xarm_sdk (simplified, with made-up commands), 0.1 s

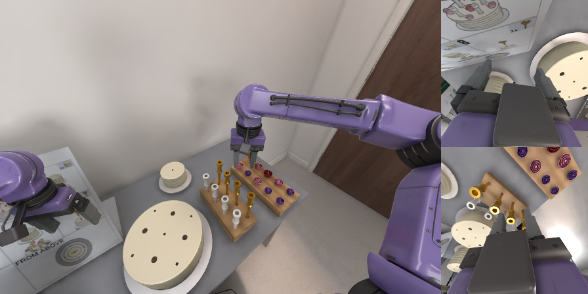R 458 -169 238, 0 0 -100, -26 -97 0, 42. L 399 338 172, 0 0 -100, 0 -100 0, 94. Base. Camera 134 -18 592, 76 -17 -63, -21 -98 0
right.set_servo_cartesian([457.7, -168.5, 238.0, 179.7, 0.0, -14.8])
right.set_gripper_position(376)
left.set_servo_cartesian([399.5, 337.9, 172.0, -180.0, -0.1, 0.0])
left.set_gripper_position(850)
base.move(0.0, 0.0, 0.0)

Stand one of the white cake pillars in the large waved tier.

right.set_servo_cartesian([452.3, -104.8, 226.0, 179.8, 0.0, -15.4])
left.set_servo_cartesian([399.7, 338.0, 172.1, -180.0, 0.0, 0.0])
